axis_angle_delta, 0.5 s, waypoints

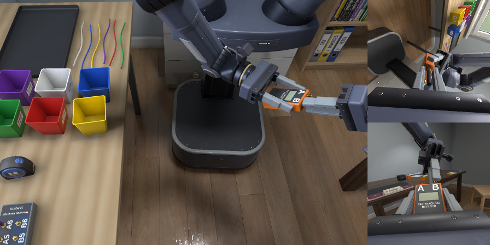R 438 87 188, 57 82 6, 82 -57 0, 60. L 475 112 211, -48 -69 -55, -7 -59 80, 16. Camera 882 -180 733, -55 0 -83, -3 100 2

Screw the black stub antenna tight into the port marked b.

right position: 0.0 0.1 0.0; gripper: 5.0
left position: 0.0 0.1 0.1; rotation: -0.93 -0.09 -0.37 0.1; gripper: 0.0
